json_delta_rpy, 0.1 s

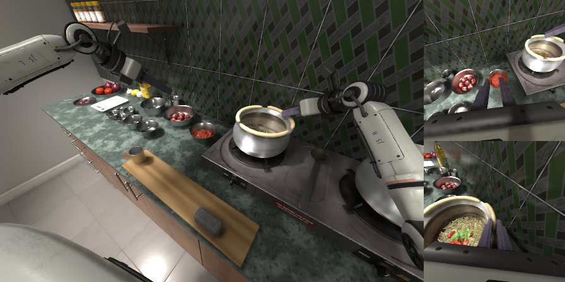R 759 -35 242, 63 48 -62, 60 -80 0, 14. L 595 414 329, 69 -28 -67, -37 -93 0, 27. Base. Head 23 40. Camera 148 33 547, 70 30 -64, 39 -92 0

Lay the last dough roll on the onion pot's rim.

{"right": {"grip": 0.21}}
